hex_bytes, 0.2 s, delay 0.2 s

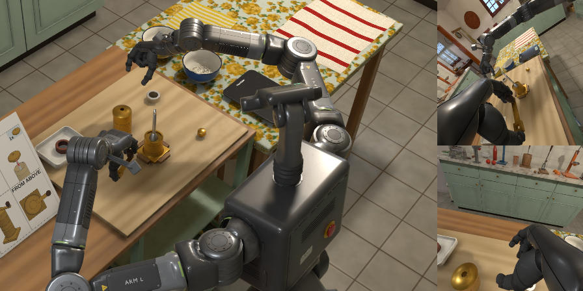R -107 1405 1610, -35 88 -31, -67 -1 74, 37, tips 15 11 124, 15 83 126, 6 43 74, -10 40 66, -21 39 60. L -109 1331 1192, 7 98 19, -35 21 -91, 68, tips 15 -6 124, 24 -93 126, 6 -85 125, -10 -43 56, -22 -42 51. Base. Camera 1571, 7 72 69, 100 -9 0

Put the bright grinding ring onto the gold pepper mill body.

6047DA92D8288017B99C980080080080080080080080080080080080080080080080080080080080080071B800800800800800800800800800800800800800800800800800800
